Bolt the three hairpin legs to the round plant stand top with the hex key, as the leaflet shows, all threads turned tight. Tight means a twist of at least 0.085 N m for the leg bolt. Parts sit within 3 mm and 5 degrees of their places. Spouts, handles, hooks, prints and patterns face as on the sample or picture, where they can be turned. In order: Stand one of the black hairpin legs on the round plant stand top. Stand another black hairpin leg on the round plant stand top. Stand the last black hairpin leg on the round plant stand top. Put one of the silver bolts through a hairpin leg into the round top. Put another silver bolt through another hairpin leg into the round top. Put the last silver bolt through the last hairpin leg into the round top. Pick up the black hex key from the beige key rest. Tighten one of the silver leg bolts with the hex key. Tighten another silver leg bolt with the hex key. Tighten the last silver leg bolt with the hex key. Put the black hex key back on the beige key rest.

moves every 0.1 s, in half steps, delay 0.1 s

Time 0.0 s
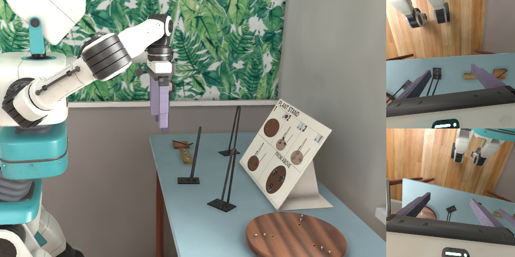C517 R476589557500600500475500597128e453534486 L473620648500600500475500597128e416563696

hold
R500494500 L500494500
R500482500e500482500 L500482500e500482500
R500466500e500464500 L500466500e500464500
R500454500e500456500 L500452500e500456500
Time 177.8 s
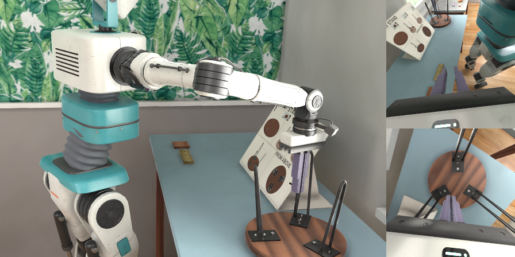C517 R578633538499600500415499448004e513550506 L458597702534571438412500452024e362557732

R514506512500464498500
R504502504500448498500
R502500500500442500500
R500500498500444500500
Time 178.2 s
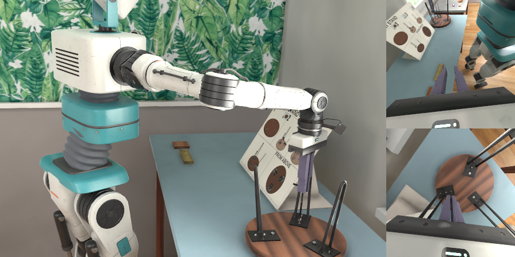C517 R582635542500600500433500426004e516555508 L458597702534571438412500452024e362557732

R500500500502456500500
R500500500500468500500
R500500500500484500500
hold
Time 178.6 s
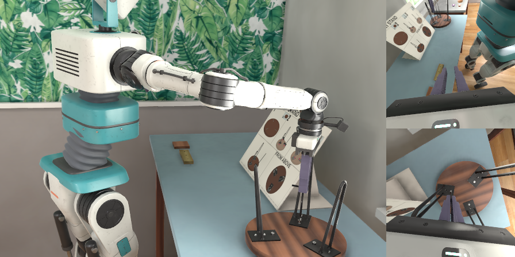C517 R582635541500600500462500407004e516555508 L458597702534571438412500452024e362557732

R500500500500500500500
hold
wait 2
R500500500500480500500
R500500500500462500500
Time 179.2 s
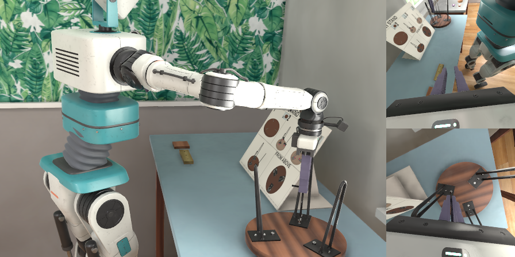C517 R582635542500600500464500407004e516555508 L458597702534571438412500452024e362557732

R498506498500460500500
R498512498500464500500
R498514498500478500500
R500512500
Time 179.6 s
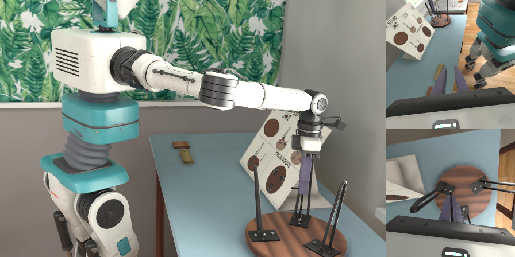C517 R582636541500600500491500400004e516555508 L458597702534571438412500452024e362557732

R500510500
R500510500500504500500
R500508500500524500500
R500504500500548500500
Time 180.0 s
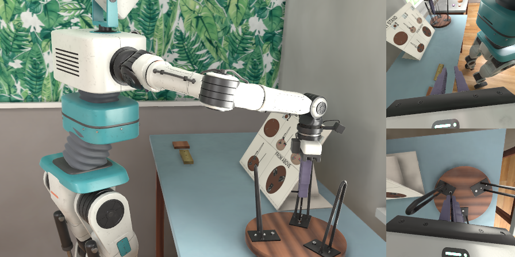C517 R582638541500600500494500400004e516556508 L458597702534571438412500452024e362557732

R500502500500574500500
R500502498500594500500
R500502498500604500500
R500502498500606500500
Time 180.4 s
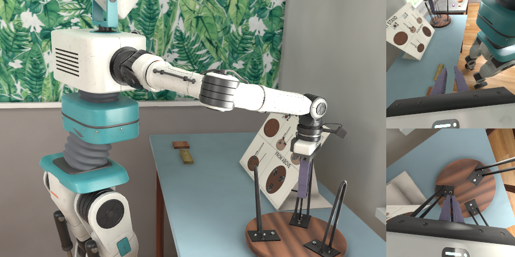C517 R582638541500600500444500417004e516556508 L458597702534571438412500452024e362557732

R500502500500606500500
R500502500500606500500
R500502500500606500500
R500502500500598502500
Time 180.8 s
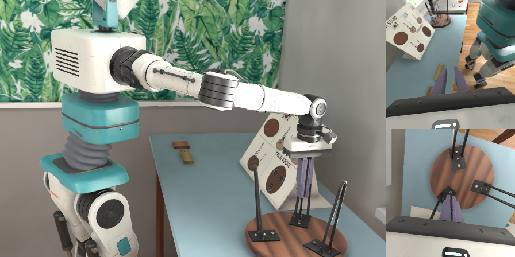C517 R582639541500600500402500483004e516555508 L458597702534571438412500452024e362557732

R500502500500560502500
R500502500500522500500
hold
hold
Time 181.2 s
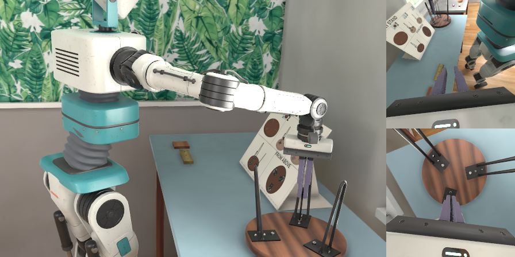C517 R582639541500600500404500530004e516556508 L458597702534571438412500452024e362557732

R500490500500496500500
R500480500500490500500
R500482500500472500500
R500492500500448500500
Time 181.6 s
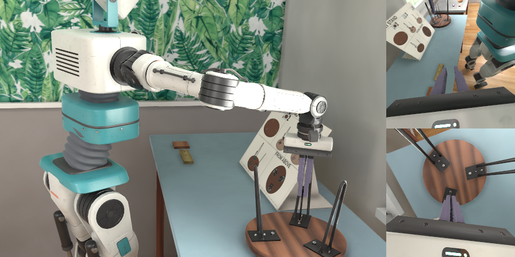C517 R582637541500600500404500527004e515555508 L458597702534571438412500452024e362557732

R500498500500420500500
R500500500500400500500
R500500500500392500500
R502500502500390500500
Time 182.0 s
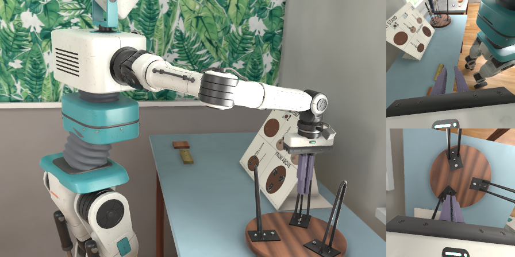C517 R582636541500600500404500471004e515554508 L458597702534571438412500452024e362557732

R502500502500390500500
R500502500500390500500
R500502500500390500500
R500500500500390500500
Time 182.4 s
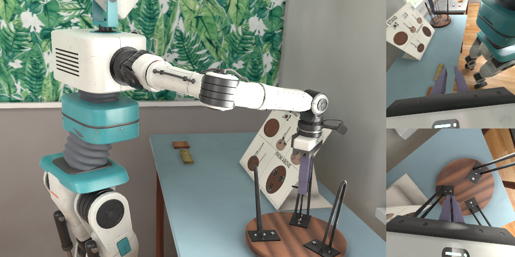C517 R582636541500600500457500410004e516555508 L458597702534571438412500452024e362557732

R500500500500390500500
R500500500500388500500
R500500500500388500500
R500500500502390500500
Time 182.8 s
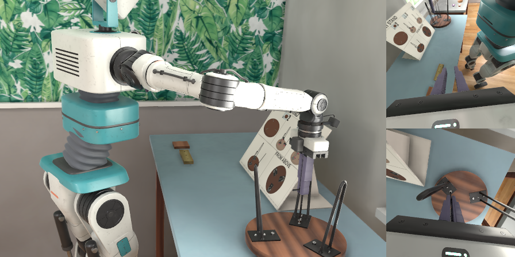C517 R582636541500600500539500408004e516555508 L458597702534571438412500452024e362557732

R500500500502390500500
R500500500500390500500
R500500500500390500500
R500500500500390500500
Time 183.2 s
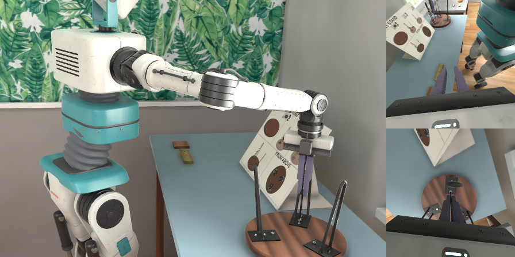C517 R582636541500600500595500467004e516555508 L458597702534571438412500452024e362557732

R500500500500390500500
R498500500500390500500
R498500500500390500500
R500500500500390500500
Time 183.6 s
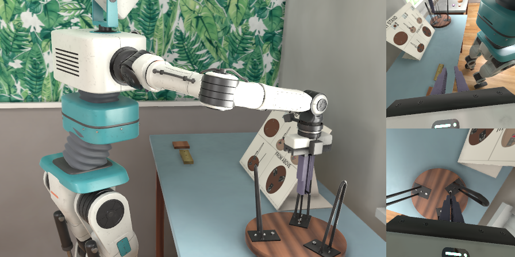C517 R582636541500600500592500539004e516555508 L458597702534571438412500452024e362557732

R500502500500390500500
R500502498500390500500
R500500498500390500500
R500500500500396500500
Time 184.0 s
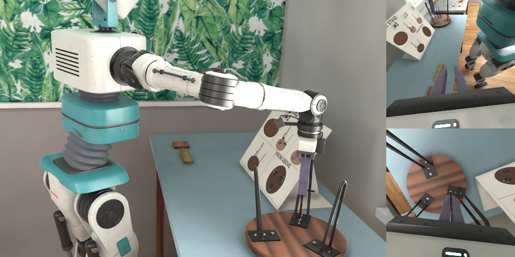C517 R582636541500600500523500597004e516555508 L458597702534571438412500452024e362557732

R498500500500436500500
R500500500500478500500
R500500500
hold
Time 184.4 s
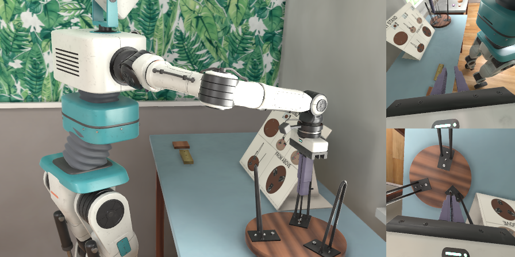C517 R582636541500600500474500597004e515555508 L458597702534571438412500452024e362557732

hold
R500504500
R500510500
R500512500
R500510500500504500500
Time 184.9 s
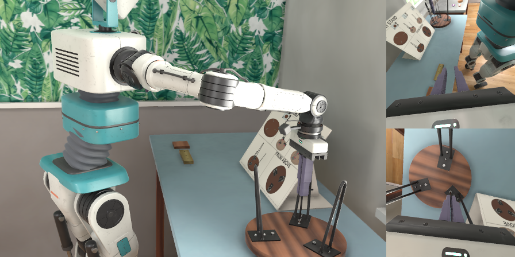C517 R582637541500600500474500597004e516555508 L458597702534571438412500452024e362557732

R500506500500532500500
R500504500500562500500
R500502500500586500500
R500502500500602500500
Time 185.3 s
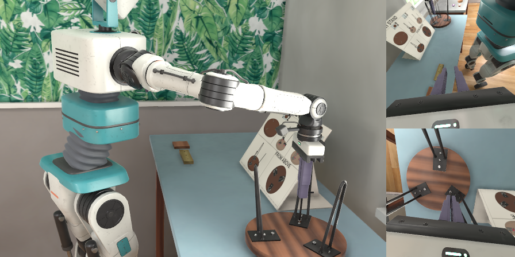C517 R582639541500600500498500600004e516555508 L458597702534571438412500452024e362557732

R500502500500610500500
R500502500500610500500
R500502500500610500500
R500502500500610500500
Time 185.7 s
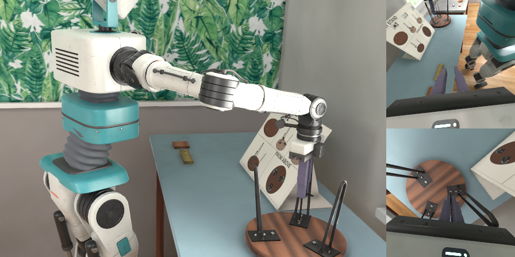C517 R582639541500600500570500571004e516555508 L458597702534571438412500452024e362557732

R500502500500610500500
R502502500500610500500
R502502500500610500500
R500502500500612500500
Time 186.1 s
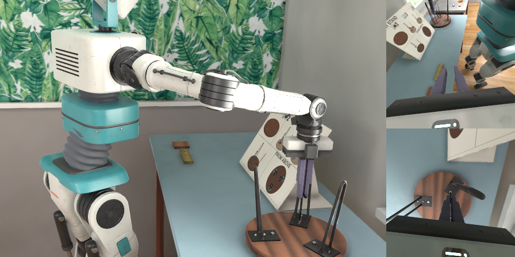C517 R582639541500600500600500496004e516556508 L458597702534571438412500452024e362557732

R500502500500612500500
R500502500500610500500
R500502500500610500500
R500502500500610500500
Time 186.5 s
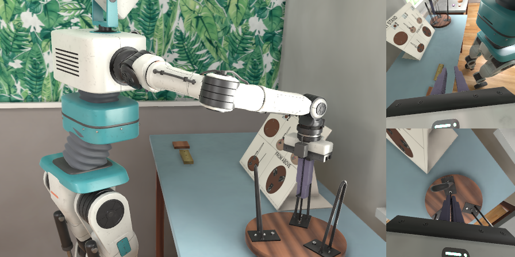C517 R582639541500600500563500423004e516556508 L458597702534571438412500452024e362557732

R500502500500610500500
R500502498500610500500
R500502498500610500500
R500502500500610500500
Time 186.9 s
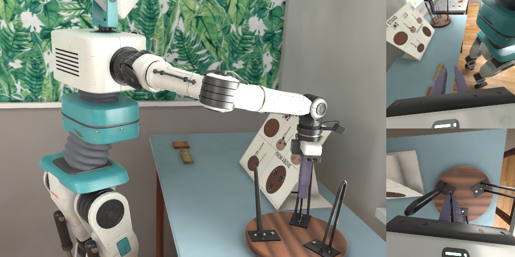C517 R582639541500600500485500401004e516556508 L458597702534571438412500452024e362557732

R500502500500610500500
R500502500500610500500
R500502500500612500500
R500502500500612500500
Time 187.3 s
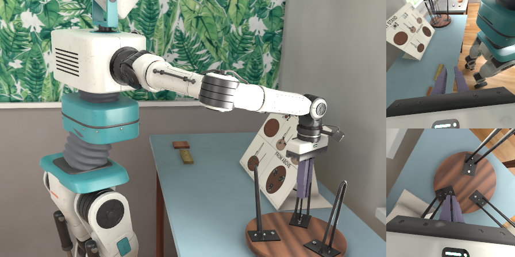C517 R582639541500600500417500445004e516556508 L458597702534571438412500452024e362557732

R500502500500610500500
R500502500500602500500
R500502498500564500500
hold
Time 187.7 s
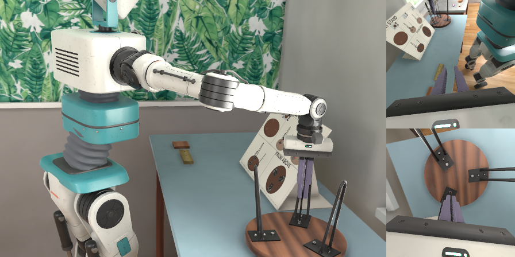C517 R582639541500600500401500514004e516556508 L458597702534571438412500452024e362557732

hold
hold
R500492500500498500500
R500482500500492500500
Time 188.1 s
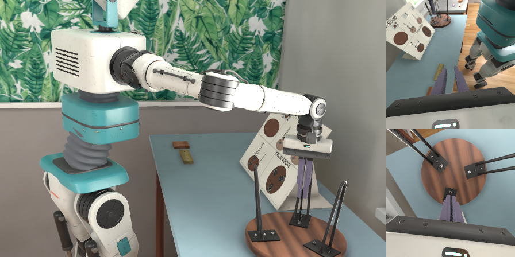C517 R582639541500600500405500532004e516556508 L458597702534571438412500452024e362557732

R502482500500468500500
R502490500500440500500
R500498500500414500500
R500500500500398500500
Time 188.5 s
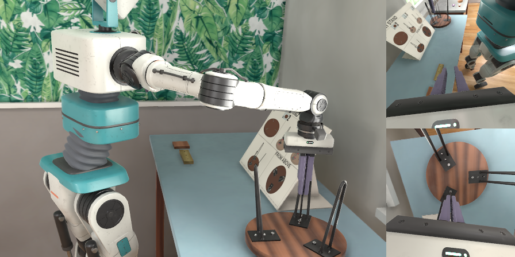C517 R582636541500600500400500500004e516555508 L458597702534571438412500452024e362557732

R500500500500392500500
R500502502500390500500
R500502502500390500500
R500500500500390500500
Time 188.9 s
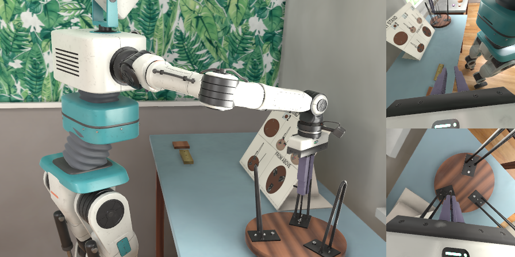C517 R582636541500600500432500427004e516555508 L458597702534571438412500452024e362557732

R502500500500390500500
R502500500500390500500
R500500500500390500500
R498500500500388500500
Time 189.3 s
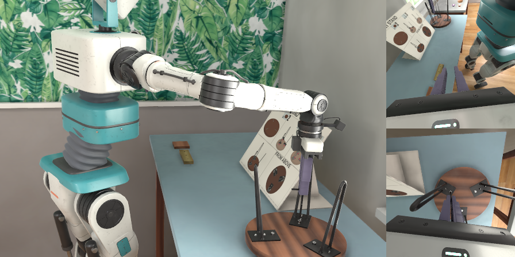C517 R582636541500600500508500400004e516556508 L458597702534571438412500452024e362557732

R500500500500388500500
R500500500500390500500
R500500500502390500500
R500500500502390500500
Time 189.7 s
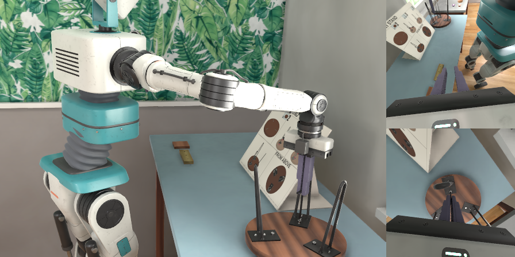C517 R582636541500600500580500440004e516556508 L458597702534571438412500452024e362557732

R500500500500390500500
R500500500500390500500
R498500500500390500500
R498500500500390500500
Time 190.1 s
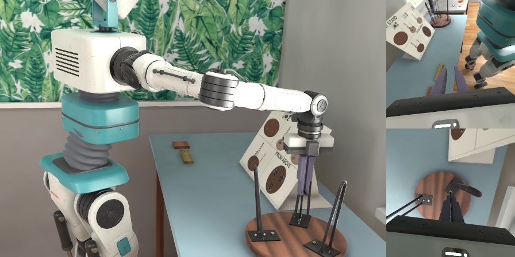C517 R582636541500600500598500519004e516555508 L458597702534571438412500452024e362557732

R500500500500390500500
R500502500500390500500
R500502500500390500500
R498500500500390500500
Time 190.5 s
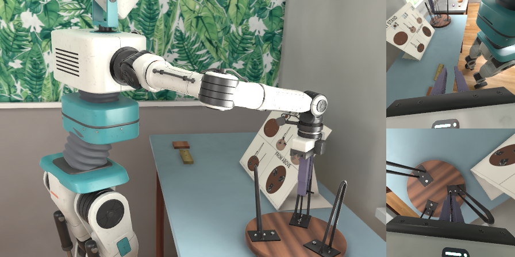C517 R582636541500600500560500580004e516555508 L458597702534571438412500452024e362557732

R500500498498390500500
R500500498498396500500
R500500500500436500500
R500500500500478500500
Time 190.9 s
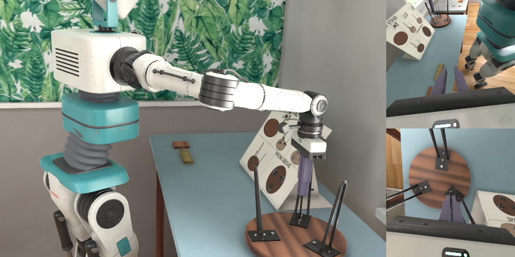C517 R582636541500600500477500597004e516555508 L458597702534571438412500452024e362557732

hold
hold
R500504500
R500508500
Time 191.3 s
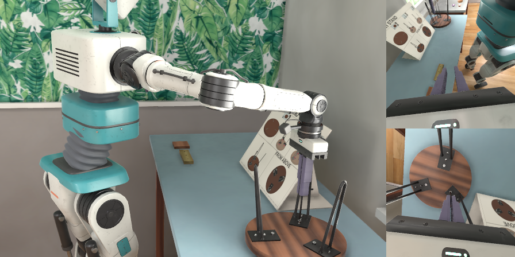C517 R582637541500600500474500596004e516555508 L458597702534571438412500452024e362557732

R500512500
R500512500500504500500
R500508500500532500500
R500502500500562500500
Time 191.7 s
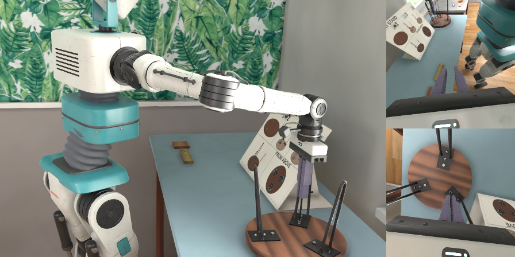C517 R582639541500600500478500598004e516556508 L458597702534571438412500452024e362557732

R500502500500586500500
R500502500500602500500
R500502500500610500500
R500502500500610500500
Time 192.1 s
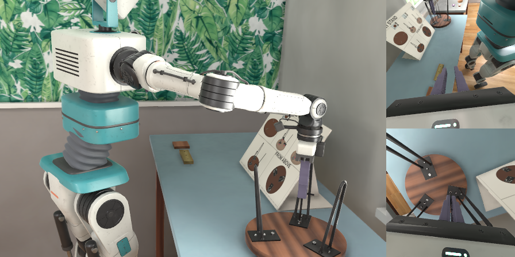C517 R582639541500600500545500589004e516556508 L458597702534571438412500452024e362557732

R500502500500610500500
R502502500500610500500
R502502500500610500500
R502502500500612500500
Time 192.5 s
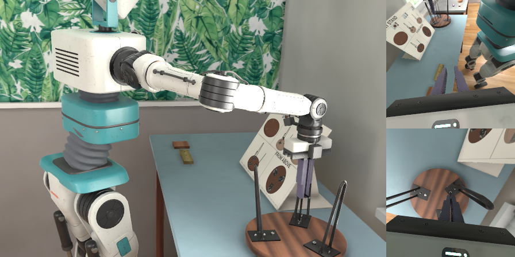C517 R582639541500600500596500527004e516556508 L458597702534571438412500452024e362557732

R500502500500612500500
R500502500500610500500
R500502500500610500500
R500502500500610500500
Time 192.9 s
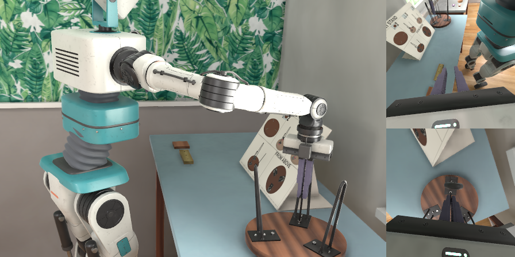C517 R582639541500600500584500446004e516556508 L458597702534571438412500452024e362557732

R500502500500610500500
R502502500500610500500
R502502500500610500500
R500502500500610500500
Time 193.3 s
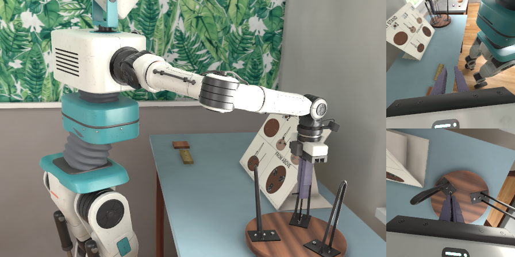C517 R582639541500600500516500401004e516556508 L458597702534571438412500452024e362557732

R500502500500610500500
R500502500500610500500
R500502500500610500500
R500502500500610500500
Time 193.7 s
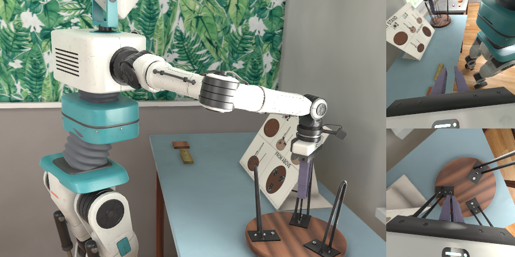C517 R582639541500600500438500422004e516556508 L458597702534571438412500452024e362557732

R500502500500612500500
R500502500500612500500
R500502500500610500500
R500502500500602500500
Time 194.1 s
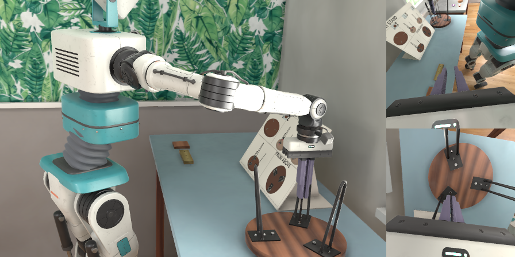C517 R582639541500600500401500484004e516556508 L458597702534571438412500452024e362557732

R500502500500564500500
hold
hold
R500502500500500500500
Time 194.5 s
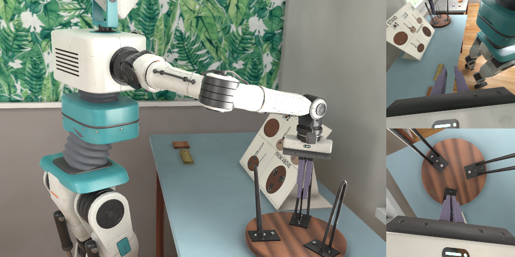C517 R582639541500600500405500533004e516556508 L458597702534571438412500452024e362557732

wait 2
R500492500500498500500
R500482500500492500500
R502482500500468500500
R500490500500440500500
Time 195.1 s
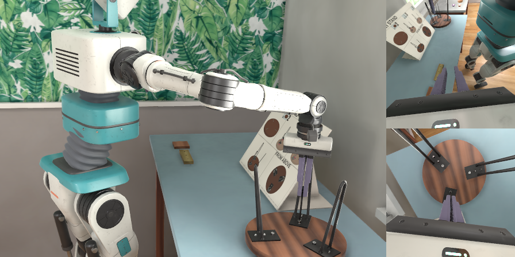C517 R582637541500600500405500530004e516555508 L458597702534571438412500452024e362557732

R500498500500414502500
R500500498500398500500
R502502500500392500500
R502500500500390500500
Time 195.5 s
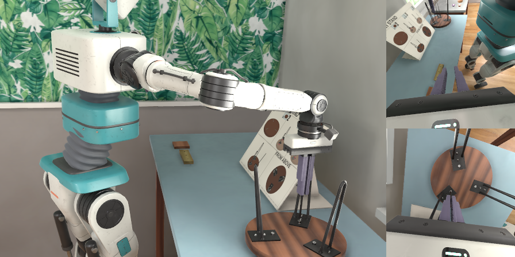C517 R582636541500600500404500471004e516555508 L458597702534571438412500452024e362557732

R500500500500390500500
R500500500500390500500
R500500500500390500500
R502500500502390500500
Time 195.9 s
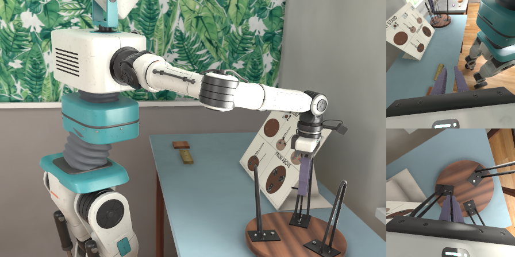C517 R582636541500600500458500409004e516556508 L458597702534571438412500452024e362557732

R500500500502390500500
R500500500500390500500
R500500500500390500500
R500500502500390500500
